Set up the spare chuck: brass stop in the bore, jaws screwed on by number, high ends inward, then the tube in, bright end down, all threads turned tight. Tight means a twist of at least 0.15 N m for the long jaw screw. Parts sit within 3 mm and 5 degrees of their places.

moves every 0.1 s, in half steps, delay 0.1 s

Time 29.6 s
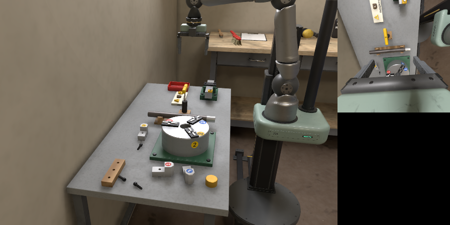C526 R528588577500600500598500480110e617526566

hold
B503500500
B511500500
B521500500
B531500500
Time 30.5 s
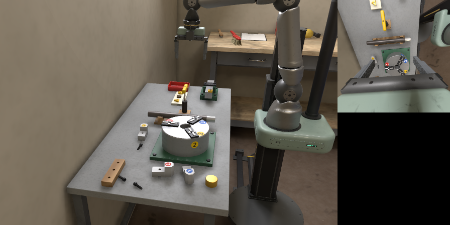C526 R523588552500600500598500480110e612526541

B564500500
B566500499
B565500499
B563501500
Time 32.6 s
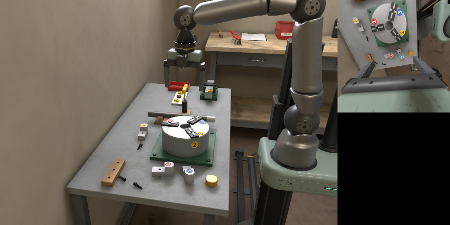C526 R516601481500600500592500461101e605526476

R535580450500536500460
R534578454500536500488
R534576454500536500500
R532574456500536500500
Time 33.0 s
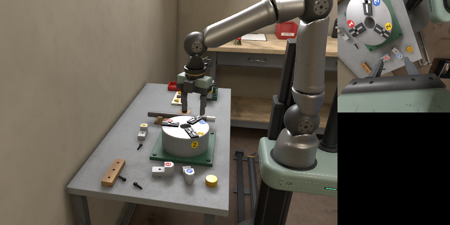C526 R524619470500600500578500437059e607525474

R532576456500536500500
R531578457500536500500
R531580457499536501500
R531584457497536500500
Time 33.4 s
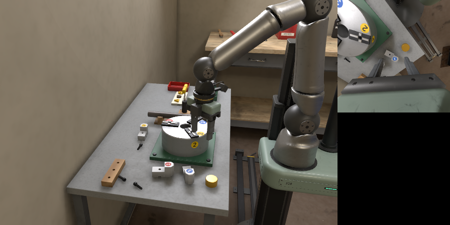C526 R530634462500600501560501420059e604526473

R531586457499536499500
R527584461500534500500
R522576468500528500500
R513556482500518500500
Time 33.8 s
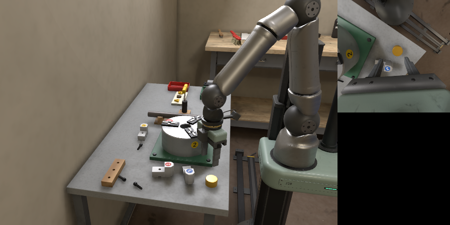C526 R536653453500600500537500407059e593528471

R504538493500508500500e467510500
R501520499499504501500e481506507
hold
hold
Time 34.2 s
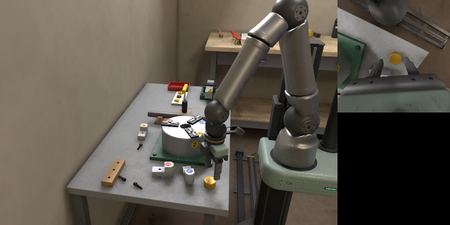C526 R538660451500600500531500405059e588529471

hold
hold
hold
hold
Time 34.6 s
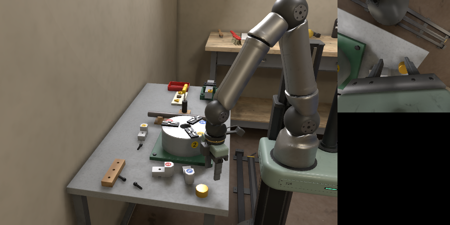C526 R537660451500600500531500405059e588529471

R493486490500508500500
R484474477500518500500
R474472464500526500500
R466476458500532500500
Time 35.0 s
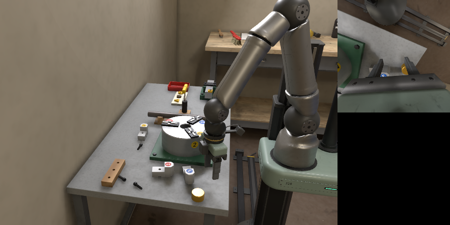C526 R534656447500600500519500402059e589529470

R467496459500532500500
R473518465500528500500
R484528480500520500500
R495528491500510500500
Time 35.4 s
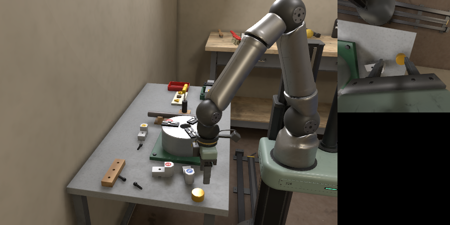C526 R528657440500600500500500400059e582532466

R500516500
R500506500
hold
hold
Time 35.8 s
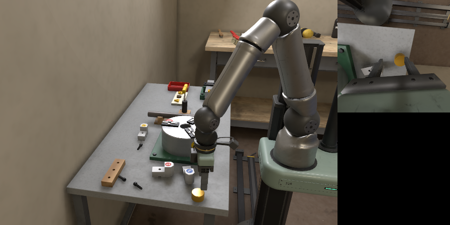C526 R528660439500600500497500400059e580533465

hold
R495482494
R488468484
R482482475
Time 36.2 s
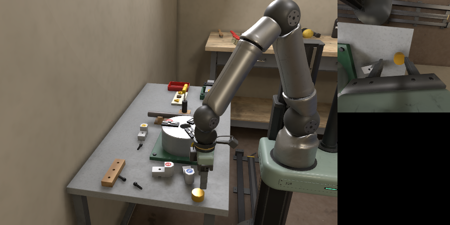C526 R527657438500600500497500400059e582532466

R478506471
R486520483
R497522494
R500514500
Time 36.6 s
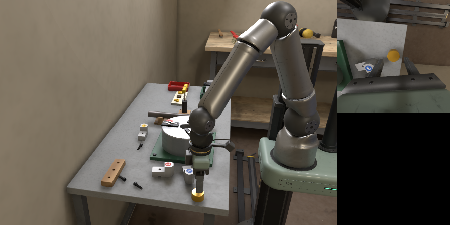C526 R524660434500600500497500400059e577534463

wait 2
R500500500
hold
R500512500
R500530500
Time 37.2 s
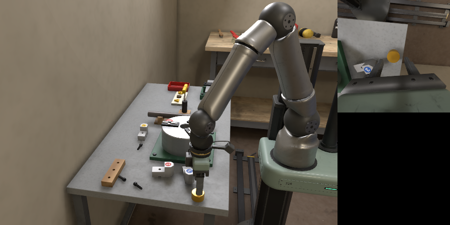C526 R524661434500600500497500400059e576535463

R500538500
R500534500
R501522501
hold
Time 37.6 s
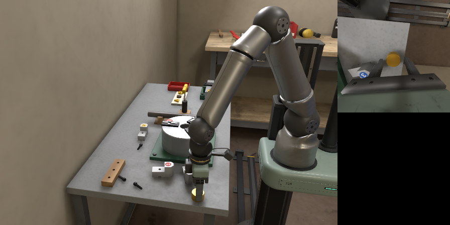C526 R524668434500600500497500400059e572537461

hold
R499500499500500500460
R499500499500500500460
R500500500500500500460
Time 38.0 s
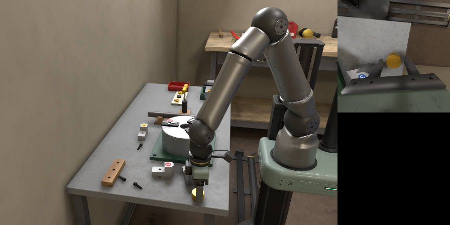C526 R524668434500600500497500400042e571538461

R500500500500500500490
R500500500500500500490
R500500500500500500490
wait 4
R500472506500506500500
R498444516500514500500
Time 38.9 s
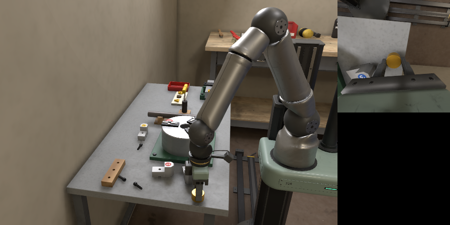C526 R524664435500600500494500400042e573537461

R496428539499524501500
R494424563500534500500
R493428578500538500500
R492438582500538500500
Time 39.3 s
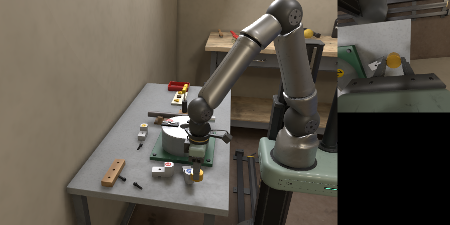C526 R523649449500600500469500405042e586530468

R492448585500538500500
R492454585500536500500
R492460585501536499500
R492464585501538499500
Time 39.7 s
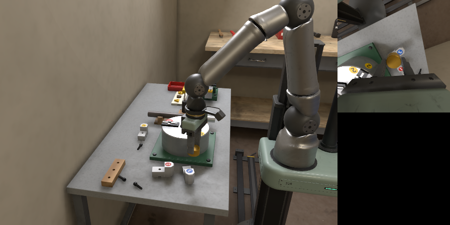C526 R521640466500600500446500416042e594528473

R492466585500538500500
R493470589500538500500
R493474592500536500500
R492476593501536501500
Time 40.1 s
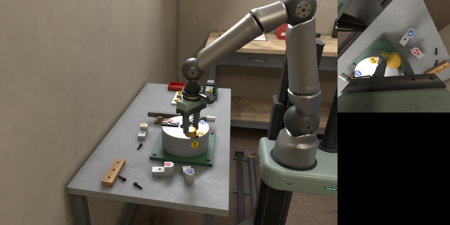C526 R520633488500600499422500438042e596527476

R490484597501538501500
R489494599500538500500e479506525
R492512590501534499500
R495530576501528499500
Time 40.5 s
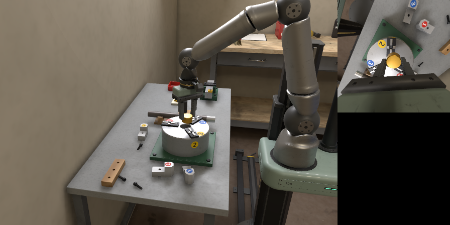C526 R518634509500600500408500462042e592529481

R496538542500518500500
R499534517501510501500
R501518501501504501500
hold
